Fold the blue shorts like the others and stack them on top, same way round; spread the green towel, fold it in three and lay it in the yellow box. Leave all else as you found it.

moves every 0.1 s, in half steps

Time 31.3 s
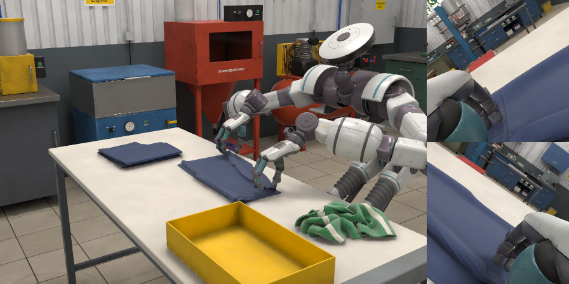C517 R512654743483598490417480448050t522522653i530594655m506593654e524640872 L543654640480597487582524552050t521477653i530406655m506407655e680624614

R502496501502500496500 L503496504502500496500
R502494501502500496500 L503494504502500496500
R500494500502500496500 L504494502502500496500
R500490500502500496500 L504488502504500496500
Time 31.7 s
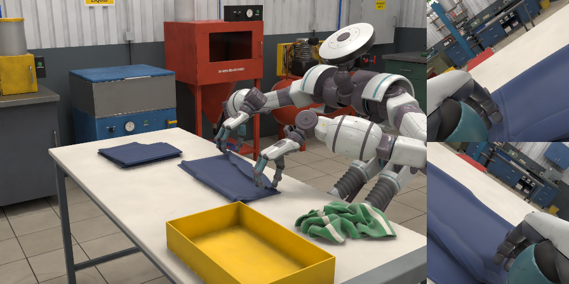C517 R513652743485598491417483447050t522522653i530594655m506593654e523639871 L543652640483598489583521552050t522477653i530407655m506407655e680623614

R500484500504500496500 L504484502505500494500
R498478499504500496500 L504478502504500493500
R498472499503500495500 L504472502504500491500
R498466499503500495500 L502466501506500492500
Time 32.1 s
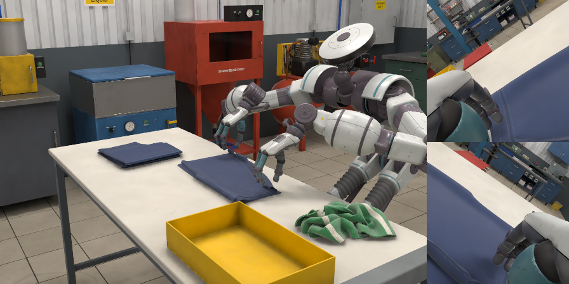C517 R513647743489599493416487447050t522523653i530594655m506593654e521637868 L544647641488599492584514553050t522477653i530407655m506407655e678621613

R498462499503500495500 L502464501505500494500e485478499
R498464499504500496500 L504464502504500493500e486476497
R500468500504500496500 L502466501504500493500
R500480500 L500480500
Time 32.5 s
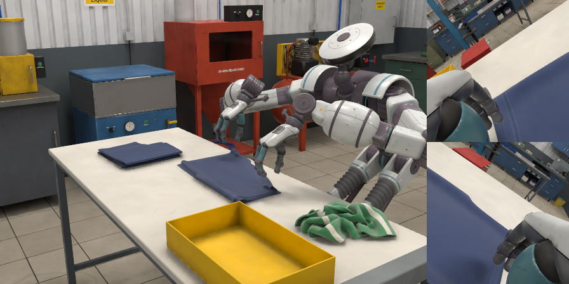C517 R513640743492600495416491447050t522523653i530594655m506593654e519634864 L545640641492600495584509553050t522477653i530407655m506407655e675617613

L500492500
hold
hold
hold
R496500496 L493502496
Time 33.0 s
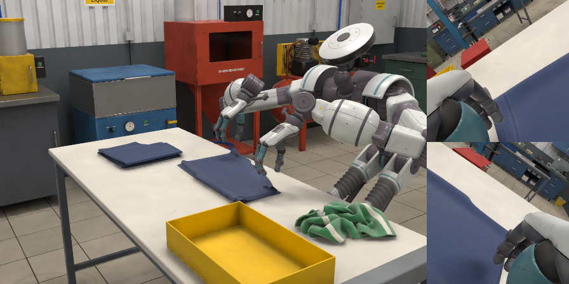C517 R513640743492600495416491447050t522523653i530594655m506593654e518633864 L545640641493600495584509553050t522477653i530407655m506407655e675616613

R487502491501500498500 L485502490501500498500
R479504485502500496500 L471506481502500496500
R470508479503500495500 L462508474503500495500
R467512477503500495500 L459514470504500493500
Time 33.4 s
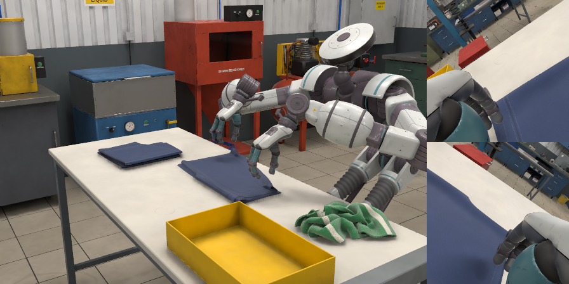C517 R508641739496600497416495447050t522523653i530594655m506593654e517634861 L539641637496600497585505553050t522477653i530407655m506407655e670617613

R467516477504500493500 L459518470505500494500
R471522481504500496500 L465522476504500496500e473502504
R477528484504500496500 L474524480502500496500
R483534489 L483528485
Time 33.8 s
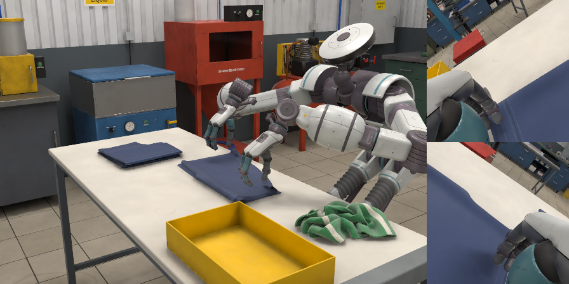C517 R502646736500600500416500447050t522523653i530594655m506593654e516635857 L532646632500600500585500553050t522477653i530407655m506407655e663618614

R488538492 L487536489
R491540496 L492538494
R495540497 L497536496
R498532499 L499528497
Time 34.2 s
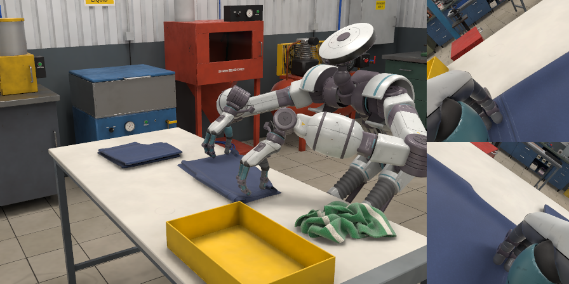C517 R501655735500600500416500447050t522523653i530594655m506593654e518639857 L531653631500600500585500553050t522477653i530407655m506407655e663621615

R500520500 L501518498
R500510500
L500502500
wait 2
R502506501t500499500i500501500m500501500 L502504501t500501500i500498500m500499500
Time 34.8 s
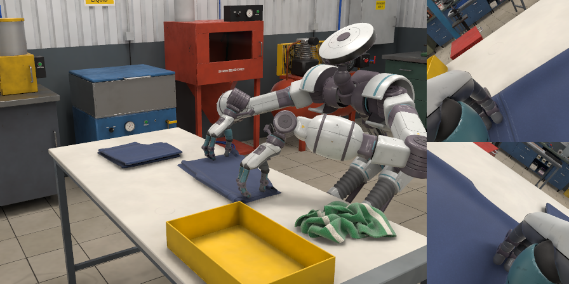C517 R501656735500600500416500447050t522523653i530594655m506593654e518640858 L531655631500600500585500553050t522477653i530407655m506407655e663622615

R505510503t500495500i500504500m500505500 L505506503t500505500i500495500m500495500
R505508503t500492500i500508500m500508500 L505506503t500508500i500492500m500492500
R505506503t500487500i500512500m500512500 L505502503t500511500i500490500m500490500
R504506504t500483499i500516499m500516500 L504502504t500515500i500488500m500487500
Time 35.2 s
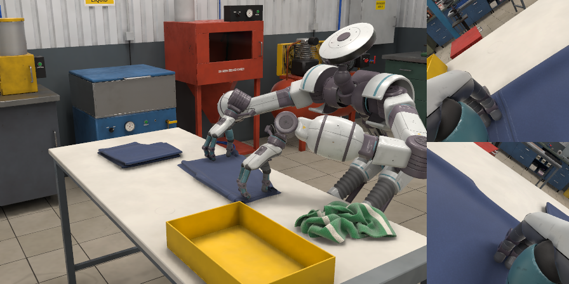C517 R502657735499600500416499446062t522517653i530600655m506600654e519640859 L532656632500600500585501553064t521484653i530400655m506399655e664623615

R504504504t500480499i501519499m500519500 L504502504t500517499i500485499m500484499
R503504504t500478498i501520498m500521499 L503502504t500519498i500483499m500482499
R505504503t500475498i501520498m500520499 L504502502t500519498i500485499m500482498
R507504504t500474496i500517497m500520498 L505500503t501519497i500488499m500483498
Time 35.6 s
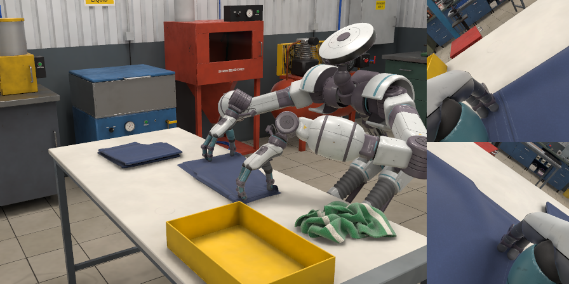C517 R502657736499600500415499447104t522498653i530624653m506621653e519640860 L533656632500600500585501553105t521505652i530380654m506378654e665623615

R507504504t500477495i500507500m500519498 L507500504t501517496i500492500m500487499
R504504504t500483493m500517498 L504500504t501515495i500493499m500495501
R504502504 L505502503t500509497i500494499m500500502
R505502503t500496497i500498501m500504500 L505502503t500503499i500498500m500503502
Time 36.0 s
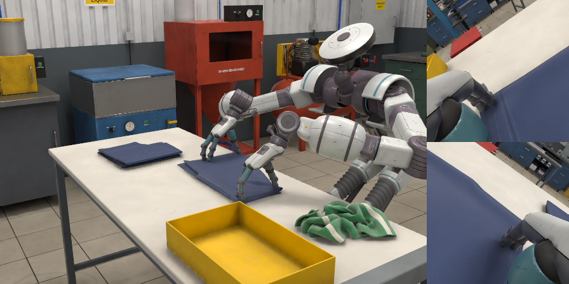C517 R504658737499600500416500447119t522473646i530632653m506643652e519640861 L534656633500600500585501553119t522523648i530369653m506367654e666623615

R505502503t500502500i499497501m500499501 L505500503t499494503
R505502503t500505502m500496502 L504500504t499491504i500502501e501490498
R504502504t501507503m500491502 L505500503e505494498
R504502504t501509504i500498501m500489502 L505500503t500495502e503496499
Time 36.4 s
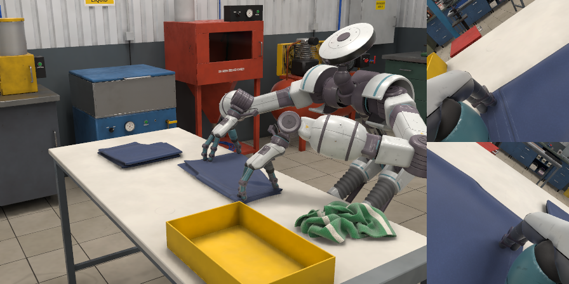C517 R505658737499600500416499446119t521477648i530630653m506640653e519640861 L535656634500600499585501553119t521516651i530370654m506369655e667622614

R507502504t501511504m500489502 L505500503
R507502504t501511504m500491502 L505500503
R507502504t501508503m500492501 L505500503
R507504504t500501501m500492501 L504500504
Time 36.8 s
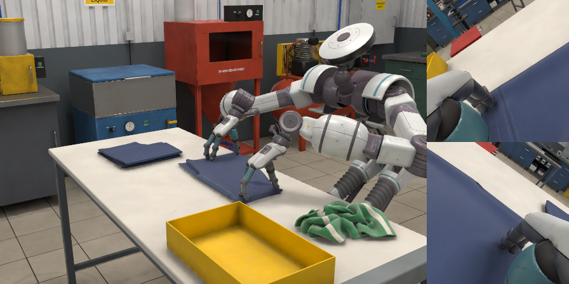C517 R506658738499600500416499446119t522490652i530628654m506632654e520640862 L536656634500600500585501553119t521514652i530371654m506369655e668622614

R506504505t499497500 L504500504
R504504504t499496499i500501500 L504500504
R504504504 L504500504
R506504505i500501500 L505500503
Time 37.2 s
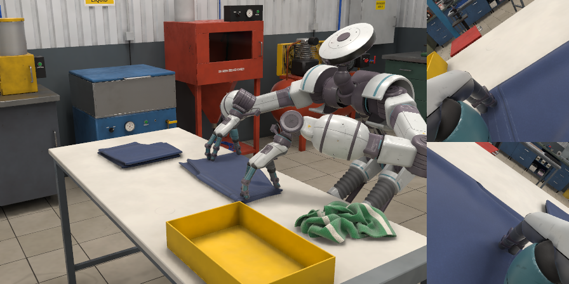C517 R507658739499600500416499446119t521486652i530629654m506631654e520640862 L537656635500600500585501553119t521514652i530371654m506369655e669622614

R506502505i500501500 L507500504
R506502505 L507500504
R506504505m499494502 L505500503
hold
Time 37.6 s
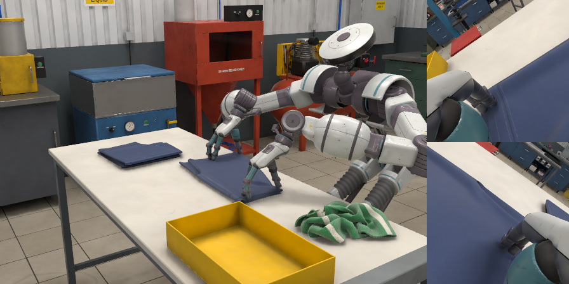C517 R508658739499600500416499446119t521486652i530630653m506631654e520640863 L539656636500600500585501553119t521514652i530371654m506369655e670622614

hold
hold
R499490502 L500488500
R499476502m499494501 L500472500
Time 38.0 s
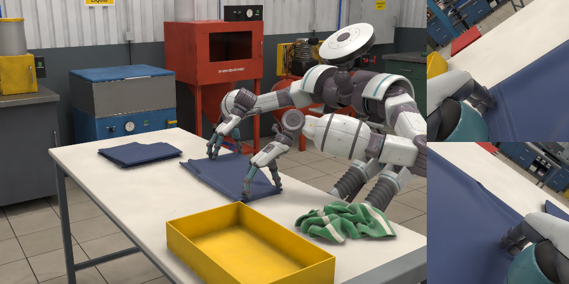C517 R508656740499600500416499446119t521486652i530630653m505627656e520640863 L539655636500600500585500553119t521514652i530371654m506370655e670621614

R500460500 L500458500
R499452497m500502499 L501454498
R498446499m501504499 L501452498
R498448499m501504499 L501450498
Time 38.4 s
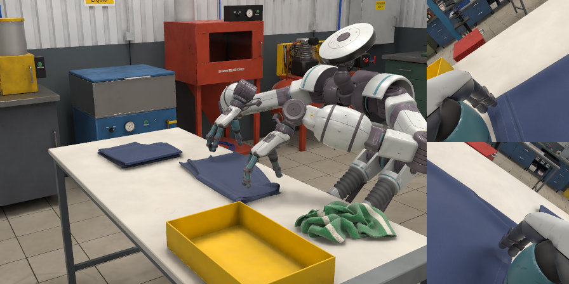C517 R508646740499600500415500447119t521486652i530630653m505628655e518636860 L539645636500600500585501553119t521514652i530371654m506370655e668618614

R498454499m501503499 L501456498e492474498
R498466499 L501466498
R498482499m500501500 L500480500
R498494499
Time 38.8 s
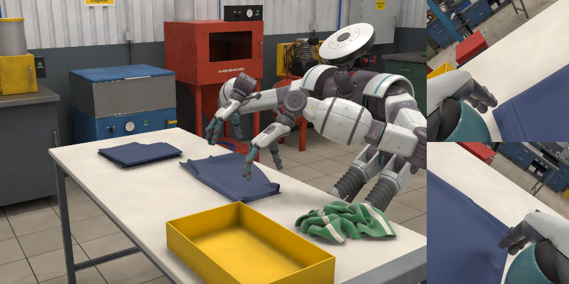C517 R508640739500600500415500447119t521486652i530630653m506630654e516633858 L539639635500600500585500553119t521514652i530371654m506370655e667615613

hold
hold
R499494497t500502500i500495501m500498500 L496502496500510500500t500496501i500502501m500502500
R497486496500498500500t500505501i500492501m500495500 L490502493502520501500t500493502i500506501m500505500
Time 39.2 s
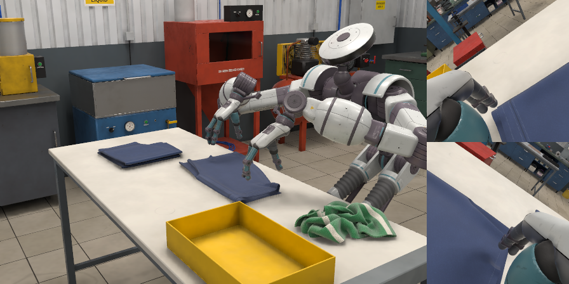C517 R508639739500600500416500446119t521488652i530626654m506629655e516633858 L538639635500600500587500549119t521512652i530373654m506371655e667615613

R498482495500496500500t500508501i500490501m500491500 L488504492501526503500t500490502i500509501m500508500
R498482495500496500500t500509501i500490500m500490500 L488506492501528503500t500489501i500510500m500510500
R498482495500496500500t500510501i500490500m500489500 L487506489501530503500t500491500i500509500m500511500
R496482494t500510500i500490500m500489500 L486504488501532503500i500509500m500511500
